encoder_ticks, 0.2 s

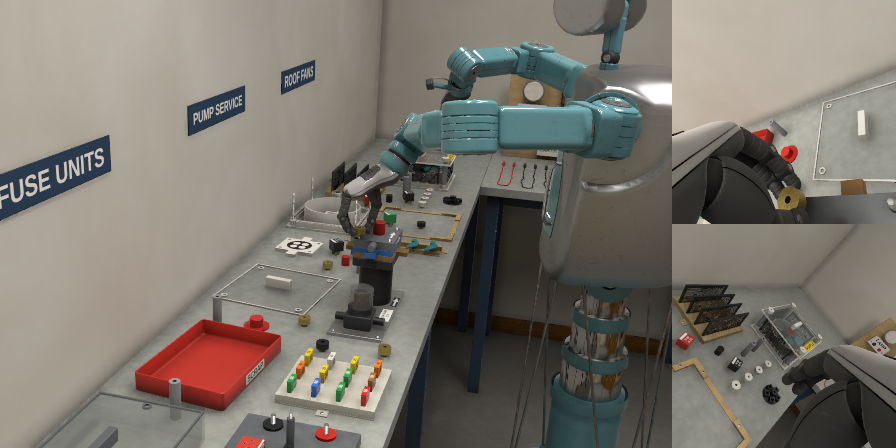R joints 110 62 -98 123 70 -115 129, 427 -361 270, 0 0 -100, 26 -97 0, 96, tips 15 -12 123, 24 105 124, 6 106 125. L joints 103 45 -109 113 53 -86 109, 515 241 179, 0 -1 -100, -82 -58 0, 16, tips 15 -31 124, 24 -62 125, 6 -64 125. Torso joints 327. Base. Camera 166 1733 699, 25 -92 -32, -96 -27 4
3299,2749,932,3443,2842,736,3516,96,15,-12,123,24,105,124,6,106,125,3220,2558,813,3337,2651,1074,3293,16,15,-31,124,24,-62,125,6,-64,125,327,0,0,2048

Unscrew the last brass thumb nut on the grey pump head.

3300,2750,933,3443,2843,735,3515,96,15,-12,123,24,105,124,6,106,125,3202,2446,839,3212,2774,899,3549,2,17,-44,120,23,-58,124,6,-56,122,327,0,0,2048
